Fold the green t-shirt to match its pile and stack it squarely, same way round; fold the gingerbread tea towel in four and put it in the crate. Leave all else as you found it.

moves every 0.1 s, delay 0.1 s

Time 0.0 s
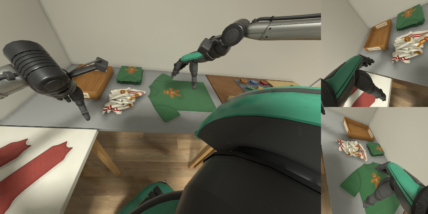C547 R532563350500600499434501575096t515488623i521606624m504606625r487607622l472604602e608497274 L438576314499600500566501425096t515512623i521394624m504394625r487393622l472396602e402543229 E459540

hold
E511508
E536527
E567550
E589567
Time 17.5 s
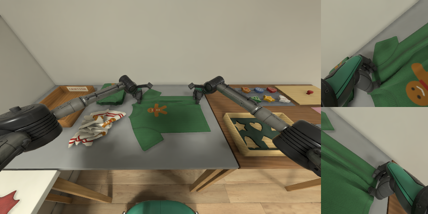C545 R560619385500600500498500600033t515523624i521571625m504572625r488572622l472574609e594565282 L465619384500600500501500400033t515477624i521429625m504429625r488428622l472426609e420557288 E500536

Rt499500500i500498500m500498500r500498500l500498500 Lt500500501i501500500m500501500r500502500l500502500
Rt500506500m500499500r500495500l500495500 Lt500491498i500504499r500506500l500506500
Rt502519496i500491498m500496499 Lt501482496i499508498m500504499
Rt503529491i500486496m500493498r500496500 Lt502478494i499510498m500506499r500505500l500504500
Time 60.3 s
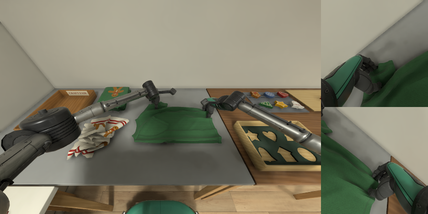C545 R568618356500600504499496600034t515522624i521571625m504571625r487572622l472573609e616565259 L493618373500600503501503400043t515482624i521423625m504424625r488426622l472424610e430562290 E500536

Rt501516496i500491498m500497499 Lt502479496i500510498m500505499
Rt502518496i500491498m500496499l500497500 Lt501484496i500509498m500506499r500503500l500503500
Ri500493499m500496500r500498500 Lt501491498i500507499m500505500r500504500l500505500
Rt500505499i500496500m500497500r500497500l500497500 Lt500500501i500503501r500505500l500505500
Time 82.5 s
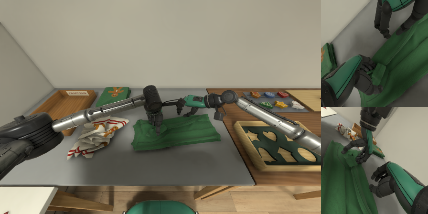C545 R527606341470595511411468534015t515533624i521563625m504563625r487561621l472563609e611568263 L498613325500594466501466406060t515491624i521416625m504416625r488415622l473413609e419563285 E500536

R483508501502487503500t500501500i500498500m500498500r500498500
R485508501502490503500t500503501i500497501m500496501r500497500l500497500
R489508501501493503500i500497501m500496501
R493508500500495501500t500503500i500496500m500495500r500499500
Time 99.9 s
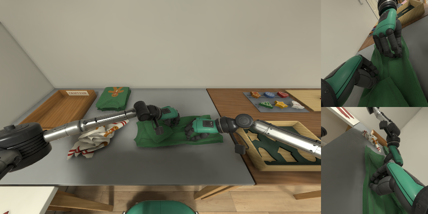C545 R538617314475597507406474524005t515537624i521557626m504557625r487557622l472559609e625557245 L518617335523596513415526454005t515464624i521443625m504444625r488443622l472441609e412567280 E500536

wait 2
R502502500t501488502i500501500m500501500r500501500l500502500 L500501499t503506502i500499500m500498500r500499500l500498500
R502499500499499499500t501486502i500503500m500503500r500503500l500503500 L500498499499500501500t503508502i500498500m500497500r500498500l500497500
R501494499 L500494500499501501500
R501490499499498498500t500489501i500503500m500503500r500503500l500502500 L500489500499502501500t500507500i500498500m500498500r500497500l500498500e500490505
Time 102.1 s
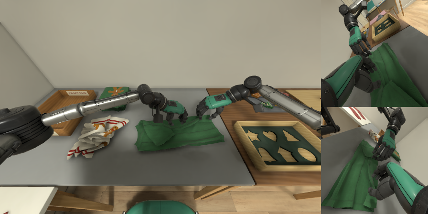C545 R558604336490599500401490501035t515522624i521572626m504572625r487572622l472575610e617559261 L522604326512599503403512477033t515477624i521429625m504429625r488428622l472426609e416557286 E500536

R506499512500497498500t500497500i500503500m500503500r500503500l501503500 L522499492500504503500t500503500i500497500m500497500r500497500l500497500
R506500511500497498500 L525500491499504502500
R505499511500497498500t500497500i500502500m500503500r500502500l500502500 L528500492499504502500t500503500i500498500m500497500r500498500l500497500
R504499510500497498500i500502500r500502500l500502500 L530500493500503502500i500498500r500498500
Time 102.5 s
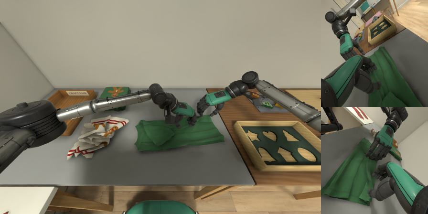C545 R560604341492600499400492497041t514519624i521575626m504575625r487575622l473577610e614559266 L532604323508600501402508483040t515480624i521426625m504426625r488425622l472423609e426556290 E500536

R504499510501497498500t501497500i500502500m500502500r500502500l500502500 L531499493500503502500t500503500i500497500m500497500r500497500l500497500
R504500509501497498500i500502500m500502500r500503500l500503500 L530499492500503502500
R504500508500497498500t500498500i500502500m500502500 L529500493500503502500t501503500i500497500m500498500r500497500l500498500
R503500507t500498500i500502500m500502500r500502500l500502500 L526500494500503501500m500498500l500498500e526496504
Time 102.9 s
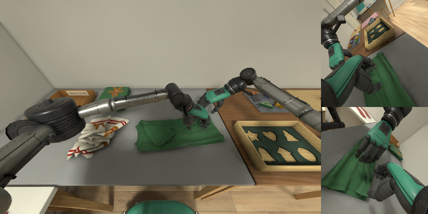C545 R562604345495600499400495492046t515516624i521577626m504578625r487578622l472581610e610559271 L544604321505600500401505487046t515483624i521423625m504423625r488422622l472420609e438556293 E500536

R502500506500498499500t500497500i500503500m500502500r500502500l500502500 L523499495500502501500t500503500i500498500m500497500r500498500l500497500
R502500505m500502500r500502500 L519499496501502501500i500498500r500498500
R501500503501499499500t500498500i500502500m500502500r500503500l500502500 L514500497t500503500i500497500m500498500r500497500l501498500
R501499502 L509500498
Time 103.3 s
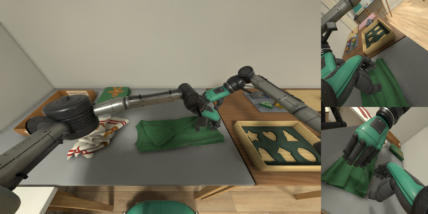C545 R563604347496600500401496490052t515513624i521580626m504580625r487581622l472583610e608558273 L553604319503600501401503490051t515486624i521420625m504420625r488419622l472417609e447554294 E500536

R500499501i500501500 Ll500499500
L501499499
hold
hold
R499501499 L502501500
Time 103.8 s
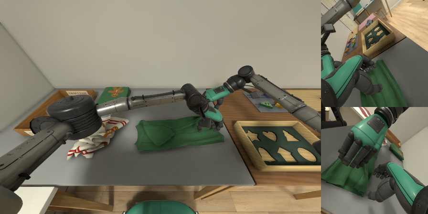C545 R563604347496600500401496490053t515513624i521581626m504581625r487582622l472584610e608558273 L554604319504600501401504490054t515488624i521419625m504419625r488418622l472416609e448555294 E500536

R499502498500499500500t500499500i500501500m500501500l500501500 L505502500m500499500
R499504496 L509504499500499500500
R499506495500498500500 L513506499500498500500
R499508494500498500500 L515508499500498500500
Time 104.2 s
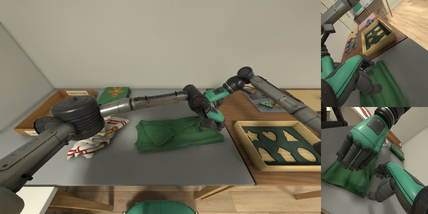C545 R563605346496600500401496489054t515512624i521582626m504582625r487582622l472585610e609559272 L557605319504600501401504489054t515488624i521419625m504418625r488418622l472416609e451555294 E500536

R499509494499498500500t500499500 L515509499500498500500t500501500i500499500r500499500l500499500
R498510495500498500500 L515510499500498500500
R498510495500498500500 L514510499500498500500
R499510496 L510510500
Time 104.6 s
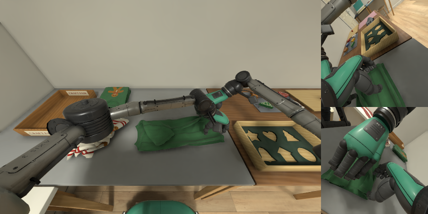C545 R562610344496600500401496486055t515512624i521582626m504582625r487582622l472585610e609561271 L564610318503600500401503486055t515488624i521418625m504418625r487417622l472415609e458557293 E500536

R499509497 L507509500
R499509499 L503509500500499500500
R500509499 L501509500
R500510500 L500510500
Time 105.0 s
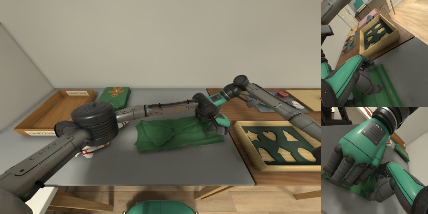C545 R562614343496600499401496485055t515512624i521582626m504582625r487582622l472585610e609562271 L565614319503600500401503485055t515488624i521418625m504418625r487417622l472415609e460559292 E500536

R500511500 L500510499
R500511500 L500510500
R500509500 L500509500
R499506500 L500507500
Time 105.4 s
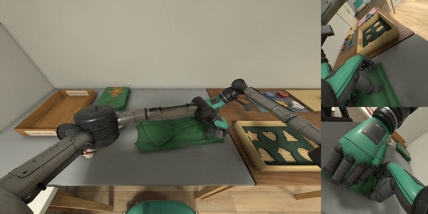C545 R562618343496600499401496485055t515512624i521582626m504582625r487582622l472585610e608563271 L565618319503600500401503485055t515489624i521418625m504418625r487417622l472415609e461561291 E500536

R500505499 L500504500
R500506500t500500501 L499504500
Rm501501500r501501500 Lm501499500
R500505500
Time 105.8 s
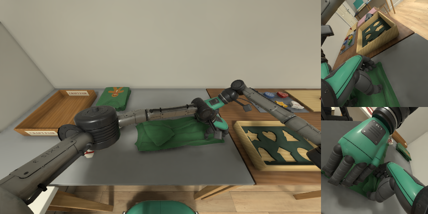C545 R562618344497600500401497485055t515512624i521582626m504582625r487582622l472585610e608564271 L566618319503600501401503485055t514488624i521418625m504418625r487417622l472415609e461561291 E500536

Lt501500501
Rt500502500i500499500m500499500r500499500l500499500 Lt501498501i500502500m500501500r500502500l500502500
Rt500507500i500496500m500498500r500494500l500494500 Lt501492500i500504500m500502500r500506500l500506500
Rt501515498i500492499m500496499 Lt501485498i500508499m500504499
Rt501521497i499489499m500494499r500495500l500495499 Lt502479497i500510499m500505499r500504500
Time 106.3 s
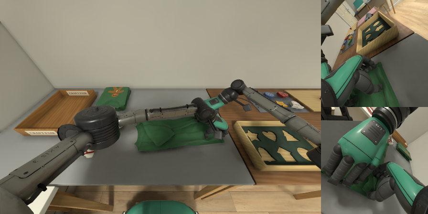C545 R562618343497600500401497485047t515517624i521578625m504580625r488578622l472580610e608564271 L565618319503600501401503485047t515483624i521421625m504420625r488422622l472420609e461561291 E500536

Ri499491498m500494499r500495500l500496500 Li500509499m500506499r500504500l500504500
Rt500506499i500494499m500494500r500494500l500494500 Lt501493499m500505500r500506500l500506500
Rt500499501i500497500m500495501r500493500l500493500 Lt500500501i500503500m500505500r500507500l500507500
Rt500496502i500499501 Lt500503501m500503501
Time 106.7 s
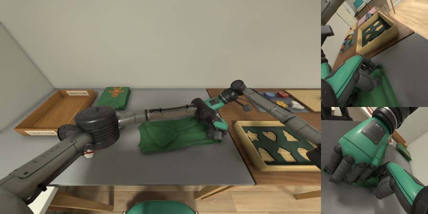C545 R562618343496600500401496485026t516530622i521570624m504573624r488571622l472573609e608564271 L565618319503600501401503485026t516469622i521430624m504426624r488428622l472427609e461561291 E500536

Rt500496502 L500503500500500500500t500504501i500500501r500503500l501503500
Rt499494501i500502500m499500500r500501500l500501500 Lt500506501i500498501m500500501r500499500l500499500
Rt499491501i500505500m500503500r500505500l500506500 Lt500509502i500496501m500498501r500495500l500495500
Rt499489501i500506501m500504500r500507500l500508500 Lt500511502i500494501m500496501r500493500l500492500
Rt500490501i500506501r500507500 Lt500511501i500494500r500494500
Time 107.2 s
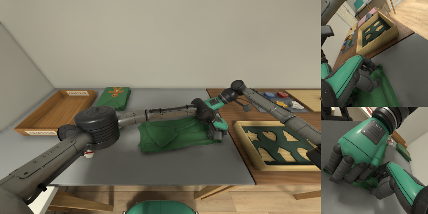C545 R562618343496600500401496485033t515525623i521572624m504574625r488572622l472574609e608564271 L566618319504600501401504485031t515474623i521428625m504427625r488428622l472426609e461561291 E500536

Rt500491501m500503501r499505500 Lt500511501i500495500m500496500
Rt500492501i501504501r499504500 Lt500510501
Lt500509501i500497500
Rt500498500i501500500m500498500r500498500l500499500 L499504501t500503500i500501500m500502500r500502500l500502500
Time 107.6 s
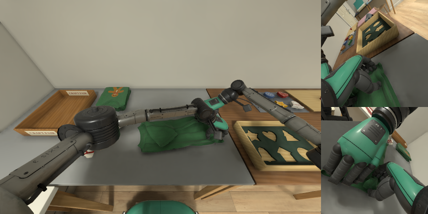C545 R562618343496600500401496485043t515518624i521576626m504577625r487578622l472578609e608564271 L566618319503600501401504485043t515481624i521423625m504423625r487423622l472421609e461561291 E500536

Rt500506500i500496500m500499500r500493500l500494500 Lt501493500i500503500m500502500r500505500l500505500e499498501
Rt501513498i499493498m500497499 Lt501485498i500507499m500503499
Rt501519496i499490498m500496499 Lt502479496i500510499m500504499
Rt501514497m500496499r501496500l501498500 Lm500505499r500503500l500503500
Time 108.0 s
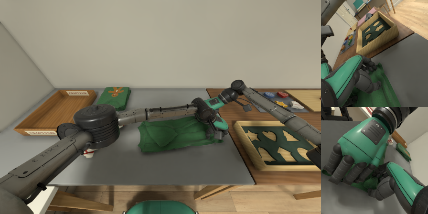C545 R562618343496600500401496485032t516526623i521572625m504575624r487572622l472573609e608564271 L566618319503600501401503485031t515473623i521428625m504425624r488428622l472426609e461560292 E500536

Rt501510498i500494499m500496500l501498500 Lt501491498i500506499m500505500r500504500l500504500
Rt500502500i500497500r500496500l500497500 Lt500499501r500505500l500505500
Rt499498501r500496500l500497500 Lt499504502i500501500l500504500
Rt499497502i500499501m500499501r500498500 Ll500502500
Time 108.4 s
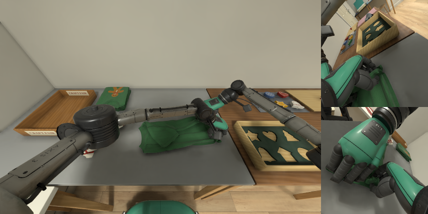C545 R562618343496600500401496485018t516535622i521567624m504571624r487568622l472570609e608564271 L566618319504600501401504485016t516463622i521434624m504430624r488432622l472430609e461560291 E500536

Rt499494502i500501501r500501500l500501500 Lt499508502i500498501m500500501r500499500l500499500
Rt499493502i500503501m500501501 Lt499509502m500501501l500498500
Rt500501500i501500500m500500501r500497500l500498500 Lt499509502r500498500
Rt501509498i500496499m500498500 Lt500505502i500501501m500503501r500501500l500501500
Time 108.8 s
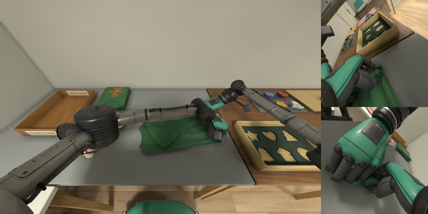C545 R562618343496600500401496485024t515530624i521567625m504570625r487568622l472570609e608564271 L566618319504600501401504485022t515469623i521433625m504431625r488432622l472430609e461560291 E500536

Rt501516495i500492498m500496499l500497500 Lt501496500i500501500m500501500r500503500l500503500
Rt501516495i500492498m500496499 Lt501487497i500506499m500503499r500504500l500504500
Rt501510497r500498500l500498500 Lt502485496i500507498m500504499r500504500l500504500
Rt501509497i500494499m500497500 Lt501486495i500508498m500504499
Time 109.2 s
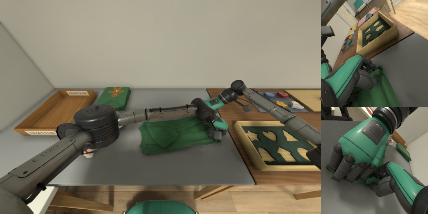C545 R562618343496600500401496485011t516540621i521564624m504567624r487565622l472567609e608564271 L566618319504600501401504485010t516461622i521437624m504434624r488436622l472434609e461560291 E500536

Rt501509497i499493499 Lt501490496m500504499r500502500l501502500
Rt501510497m500497500r500498500l500499500 Lt501491497i500507498r500502500l501502500
Ri500492498m500496499l500498500
Rt501511496r500497500 Lm500503499l500501500
Ri500491498m500496499 Lt501492497r500502500l500501500
Rl500499500 Lt501491497m500503500
